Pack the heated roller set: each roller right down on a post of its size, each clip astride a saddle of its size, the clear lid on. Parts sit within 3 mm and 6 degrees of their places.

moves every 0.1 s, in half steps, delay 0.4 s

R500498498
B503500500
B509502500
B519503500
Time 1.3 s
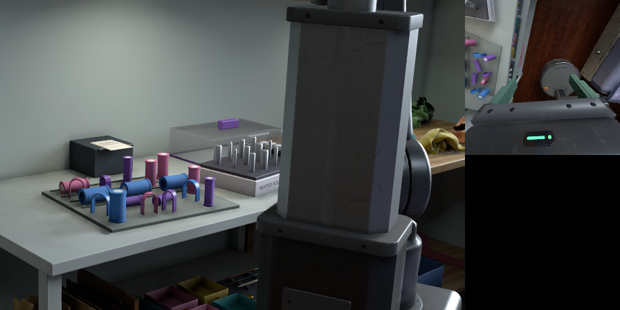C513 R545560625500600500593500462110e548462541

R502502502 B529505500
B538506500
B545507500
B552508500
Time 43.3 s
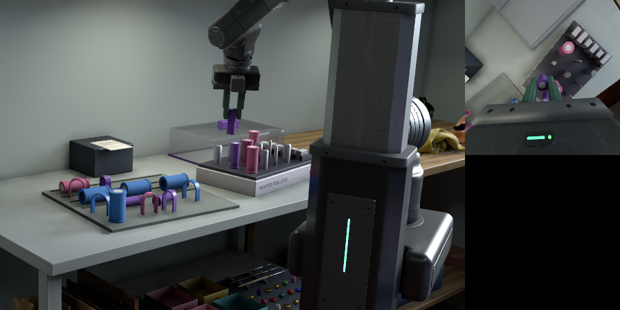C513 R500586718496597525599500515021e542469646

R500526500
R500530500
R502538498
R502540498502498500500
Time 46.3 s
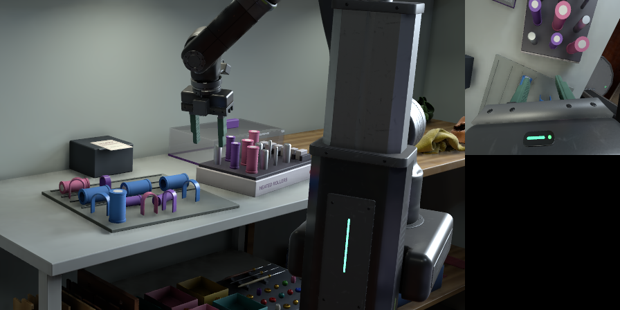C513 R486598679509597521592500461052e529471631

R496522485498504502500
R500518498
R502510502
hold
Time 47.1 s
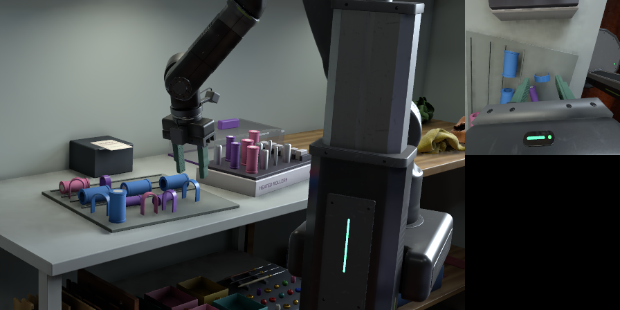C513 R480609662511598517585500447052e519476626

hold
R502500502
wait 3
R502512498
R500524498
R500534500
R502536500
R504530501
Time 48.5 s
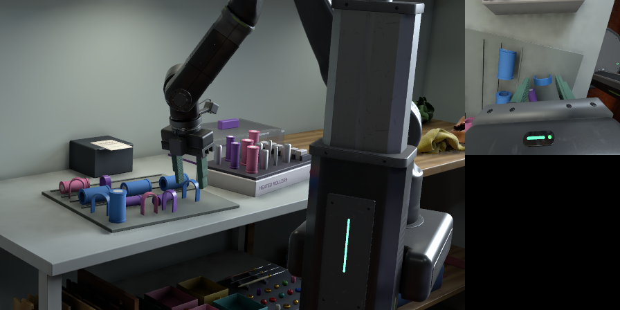C513 R480617662511598517585500447052e513480628

R502498500502500500460
R502500500502500500460
R502500500500500500460
hold
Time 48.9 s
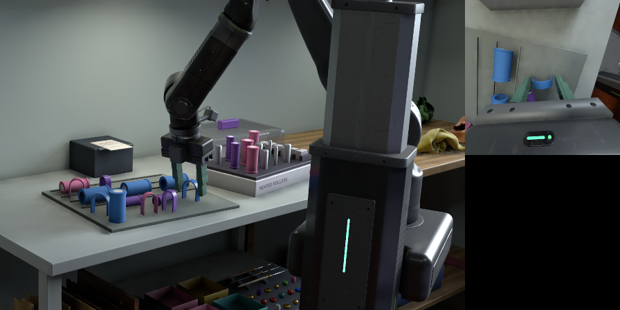C513 R480619662511598517585500447052e512481628

hold
R502498500500500500461
hold
hold
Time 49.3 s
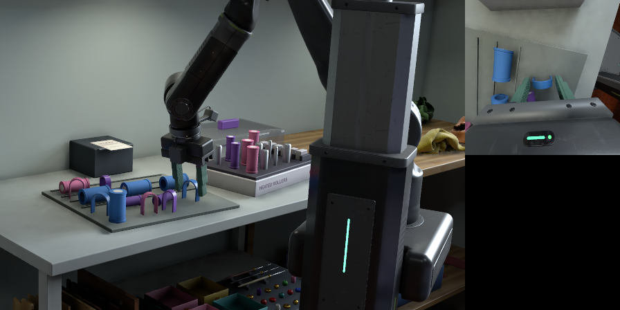C513 R480619662511598518584500447039e511481628

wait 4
R504472503
R505440507500496500500
R513416518500490502500
R521408532500484500500
R528414549500476500500
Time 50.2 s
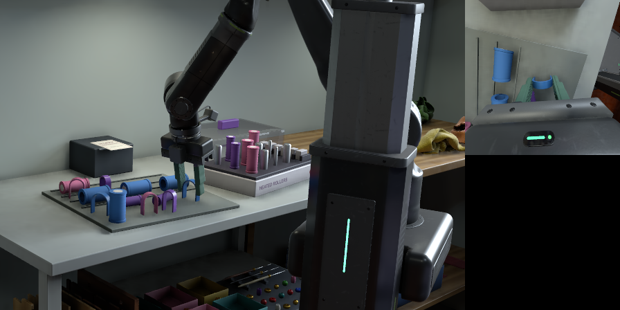C513 R480617662511598518585500447039e513480628

R534428564500470500500
R541448572500466498500
R542464574500462498500
R542476574500462500500
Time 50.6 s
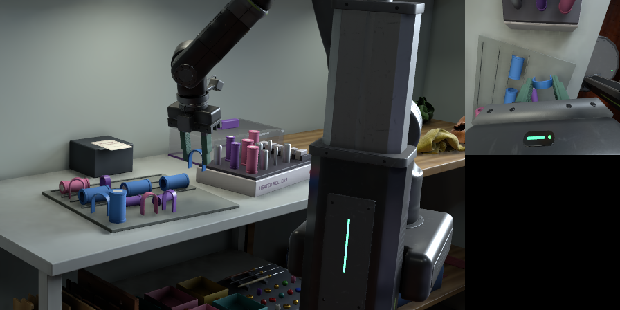C513 R484598669508598519591501458039e530470628

R542482574502462500500
R542486574502462500500
R540488574502462500500
R540488574500462500500
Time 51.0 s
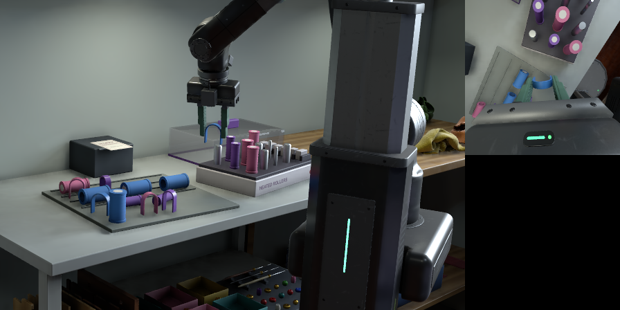C513 R492589685503598520599500484039e540466632

R542486574500462498500
R543486572502462498500
R543488572502462500500
R541488572500462500500
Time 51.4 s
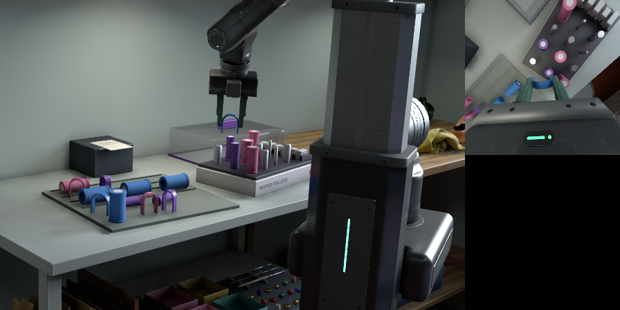C513 R501587702496598520599501513039e546466638

R541488572500464500500
R541488572500462500500
R543492572500462500500
R543498570502462498500
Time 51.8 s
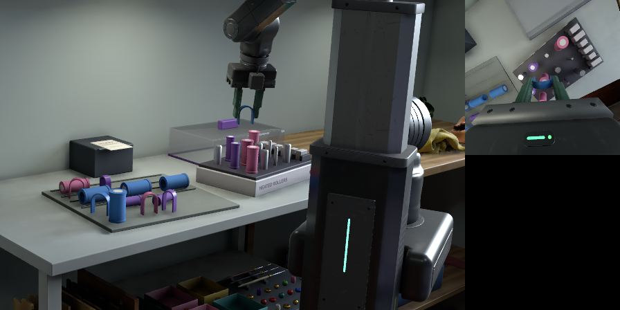C513 R510584718491598519591501541039e549466645

R543506570502462498500
R539524567500464500500
R537542559500468500500
R524548538502480500500
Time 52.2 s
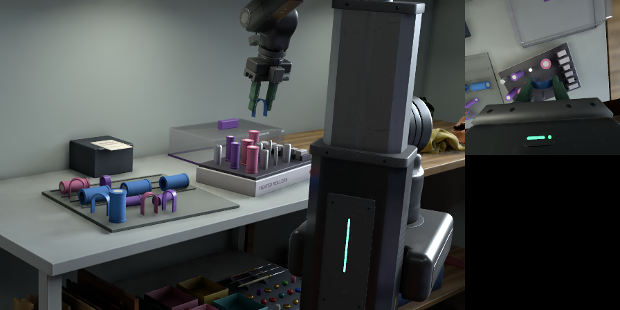C513 R519583734486598515576501565039e552469655

R510542516502490500500
R504532501
R501522496
hold
